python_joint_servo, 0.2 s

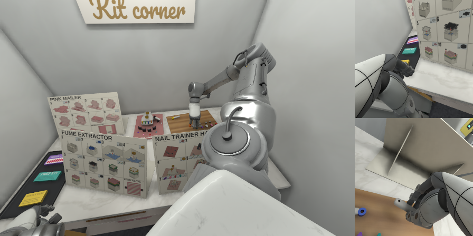R joints 68 100 -116 83 -39 76 28, 345 -579 113, -1 -1 -100, -52 85 0, 11, tips 16 36 134, 26 63 136, 7 63 135, -11 45 61. L joints 13 9 -33 138 -9 -114 34, 469 134 132, 0 0 -100, -100 0 0, 104, tips 9 10 133, 25 -112 135, 6 -113 135, -11 -113 131. Torso joints 794. Base. Head -53 41. Camera 105 -70 660, 45 -60 -66, -79 -61 0
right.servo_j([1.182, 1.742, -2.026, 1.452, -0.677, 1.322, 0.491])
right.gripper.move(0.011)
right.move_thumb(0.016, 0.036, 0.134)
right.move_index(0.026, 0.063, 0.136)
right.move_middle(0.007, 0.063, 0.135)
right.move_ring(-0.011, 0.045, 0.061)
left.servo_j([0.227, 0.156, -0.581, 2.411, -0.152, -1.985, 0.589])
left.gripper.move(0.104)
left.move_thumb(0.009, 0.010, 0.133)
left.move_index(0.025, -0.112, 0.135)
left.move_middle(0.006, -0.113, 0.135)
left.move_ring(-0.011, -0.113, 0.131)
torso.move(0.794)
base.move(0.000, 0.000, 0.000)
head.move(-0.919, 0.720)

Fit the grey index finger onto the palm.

right.servo_j([1.199, 1.672, -2.010, 1.406, -0.569, 1.282, 0.629])
right.gripper.move(0.000)
right.move_thumb(0.018, 0.057, 0.126)
right.move_index(0.024, 0.052, 0.132)
right.move_middle(0.006, 0.055, 0.132)
right.move_ring(-0.011, 0.046, 0.060)
left.servo_j([0.228, 0.155, -0.581, 2.414, -0.152, -1.988, 0.588])
head.move(-0.917, 0.721)
